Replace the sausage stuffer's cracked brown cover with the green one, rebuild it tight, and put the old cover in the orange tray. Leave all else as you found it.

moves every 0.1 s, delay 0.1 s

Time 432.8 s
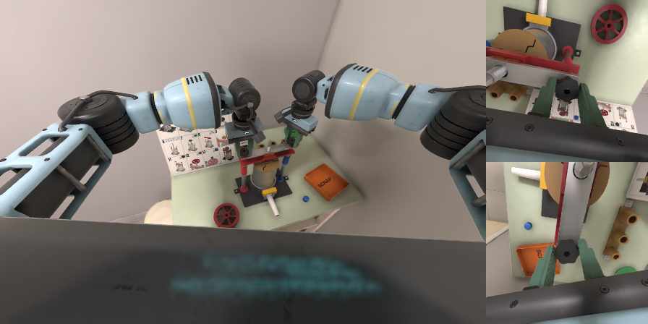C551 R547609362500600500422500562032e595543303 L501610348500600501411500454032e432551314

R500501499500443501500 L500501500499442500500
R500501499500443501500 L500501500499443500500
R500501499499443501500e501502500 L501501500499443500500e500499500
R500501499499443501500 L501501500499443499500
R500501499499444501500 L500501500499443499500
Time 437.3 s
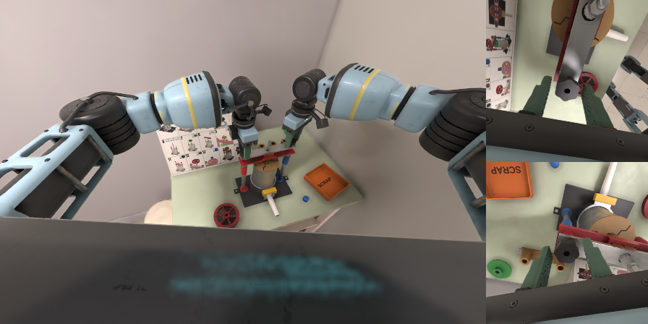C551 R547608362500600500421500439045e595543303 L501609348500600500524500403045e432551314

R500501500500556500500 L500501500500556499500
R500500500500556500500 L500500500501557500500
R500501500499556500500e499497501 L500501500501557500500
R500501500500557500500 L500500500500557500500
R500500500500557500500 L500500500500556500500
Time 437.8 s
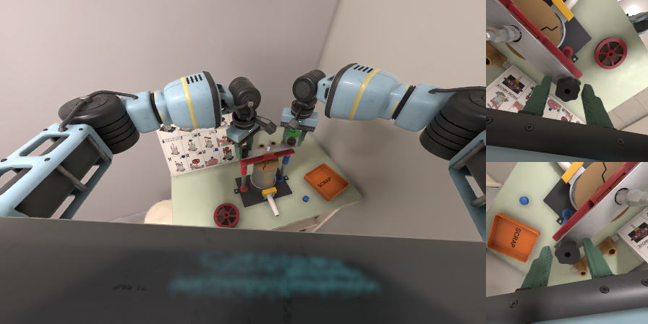C551 R547609362500600500407500536045e595542303 L501609347500600500428500430045e432551314

R500499500500557500500e499497500 L500500500501557500500
R501500500500556500500 L500501500501557500500
R500500500500556500500 L500500500500556500500
R500502500499556500500e499497501 L500501500500556500500
R500501500500557499500 L500500500500557500500
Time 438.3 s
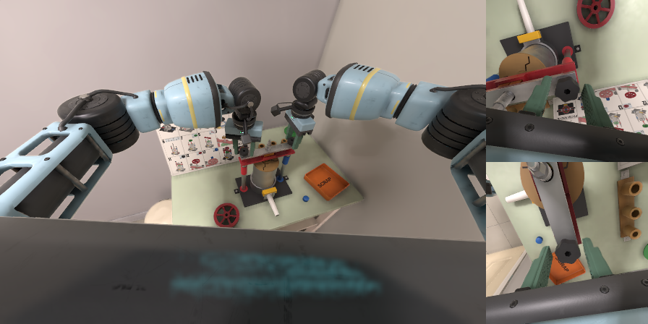C551 R547609362499600500495500600045e595541303 L501609347500600500407500537045e432550314

R500500500500556499500 L500500500500556500500
R499499500500544500460 L500499500501544500460
R500500500500522500460 L500501500500522500460
R500500500500506500462 L500501500500506500460
L500500500500500500468
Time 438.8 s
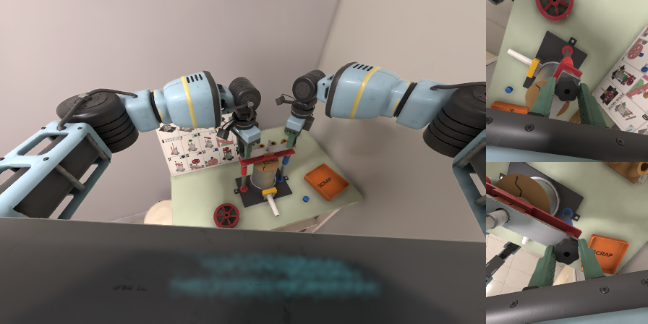C551 R547609362500600500554500584032e594540303 L501609347500600500445500584032e432550314

hold
hold
R500500500500487500500 L500500500500487500500
R500500500500465500500e499499500 L500500500500465500500
R500500500500450500500 L500500500500450500500
R500500500500445500500 L500500500499445500500
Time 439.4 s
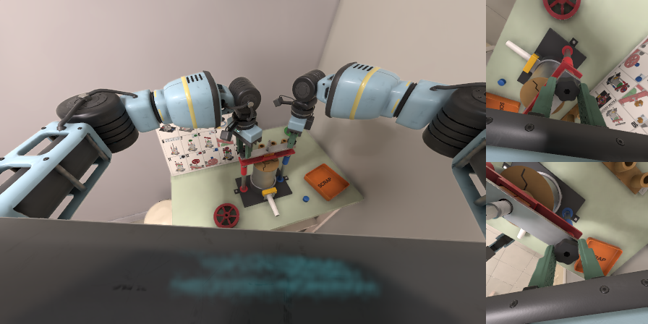C551 R547609362500600500523500597032e594540303 L501609347500600500421500561032e432550314

R500500500500444501500e501502500 L500501500499443500500
R500500499500443501500 L500501500499443500500
R499500499500443501500 L500501500499443500500
R500500500500443501500e501502500 L500501500499443500500
R500500499500443501500 L500501500499443500500
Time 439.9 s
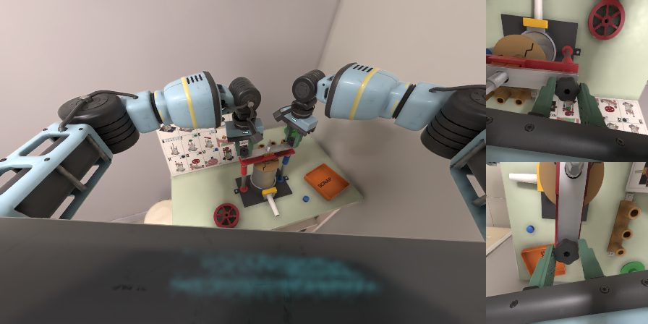C551 R547609362500600500435500576032e595542303 L501609347500600500404500472032e432551314

R500500499500444501500 L500501500499444499500
R500501500500444501500e500502500 L500501500499444500500e499499500
R500501500500444500500 L500501500500444500500
R500501500500443500500 L500501500500443500500
R500501500500443500500e500502500 L500501500499443500500
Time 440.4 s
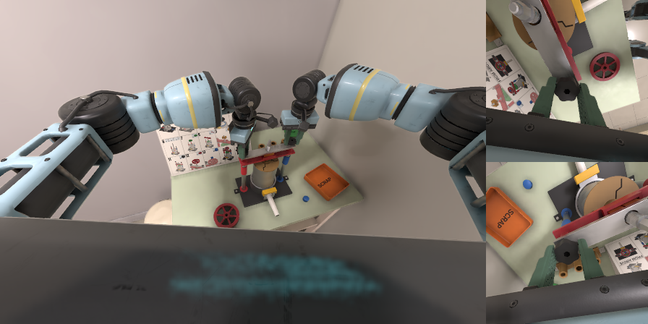C551 R547609362500600500401500483032e595543303 L501609348500600500475500403032e432551314

R500501500500443500500 L500501500499443500500
R500501500500443500500 L500501500500443500500
R500501500500444500500e500501500 L500501500500443500500
R500501500500444500500 L500501500499444500500
R500501500500443500500 L500501500499444500500
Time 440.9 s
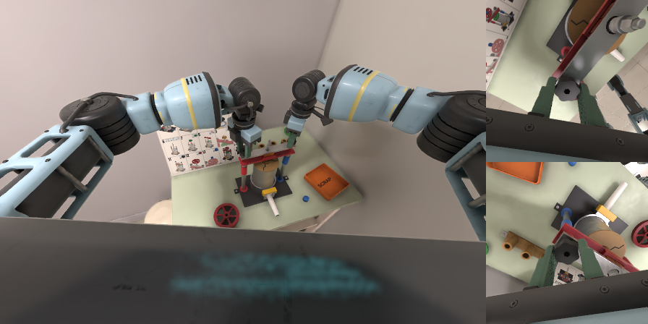C551 R547609362500600500475500403032e595544303 L501609348500600500579500438032e432552314

R501501500500444500500e501501500 L500501500500444500500
R501500500500444500500 L500501500500443500500
R500500500500443500500 L500501500499443500500
R500500500500443500500e500501500 L500501500499443500500
R500501500500444500500 L500501500499443501500
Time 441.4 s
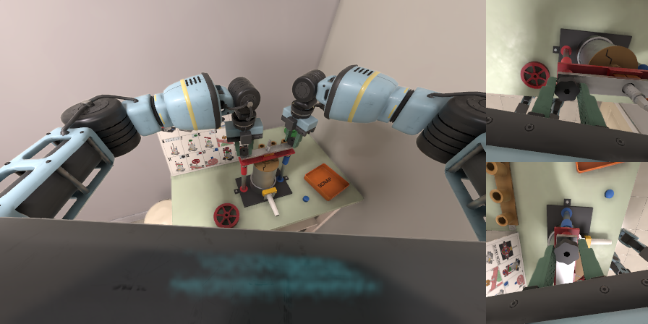C551 R547609362500600500571500430032e595545303 L501609347500600500593500536032e431553314

R500501500500443500500 L500501500499443501500
R500500500500443501500e500500500 L500501500500444500500
R500499500500443501500 L500499500500443500500
R500496500500444500500 L500496500499443500500
R500495500500456500500 L500495500499456500500
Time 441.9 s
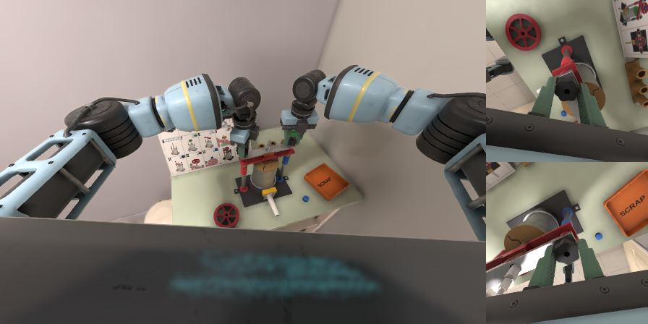C551 R547609362499600500597500526032e596545303 L501609347500600500515500599032e432555314

R500496500500477500500 L500497500500477500500
L500499500
hold
hold
R500497500500501500500e500494500 L499496500500501500500
